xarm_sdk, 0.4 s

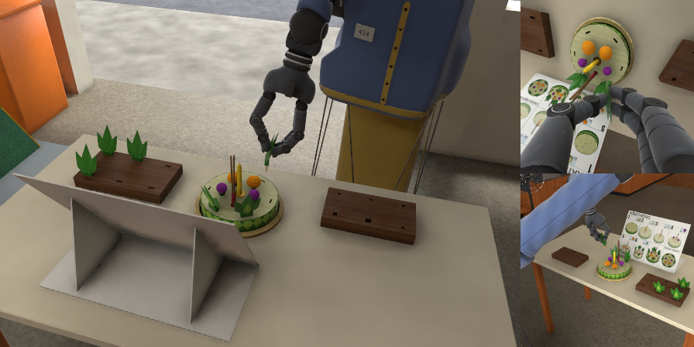R 733 -39 1004, 36 -8 -93, -40 89 -24, 0, tips 0 -10 176, 15 11 178, -15 12 177. Base. Camera 1451 359 1542, -69 -41 -60, -52 85 2
arm.set_servo_cartesian([733.2, -39.0, 1003.8, -165.7, 16.7, -151.6])
arm.set_gripper_position(0)
arm.move_thumb(0.0, -9.9, 175.8)
arm.move_index(15.2, 11.2, 177.9)
arm.move_middle(-15.2, 11.6, 177.0)
base.move(0.0, 0.0, 0.0)

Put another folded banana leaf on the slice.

arm.set_servo_cartesian([730.7, -22.0, 935.5, -166.4, 16.4, -163.4])
arm.move_thumb(0.0, 11.5, 164.0)
arm.move_index(15.2, -8.8, 168.9)
arm.move_middle(-15.2, -4.5, 169.3)
